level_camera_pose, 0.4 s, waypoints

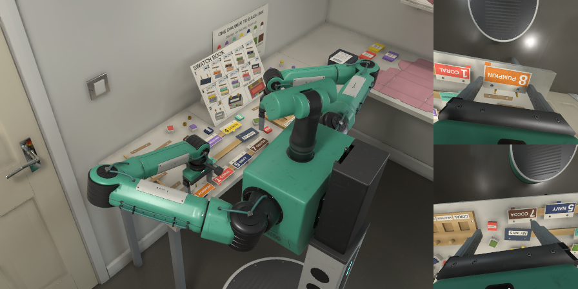R 223 1142 1389, 0 100 0, -61 0 -79, 110. L -69 1182 1042, 1 100 0, -69 1 -73, 99. Base. Camera 2055, 0 68 74, 100 0 0
R556785597500600500439500421110 L483795510501600500431501427099 B500500500

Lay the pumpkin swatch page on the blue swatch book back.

L476797514501600500431501427097
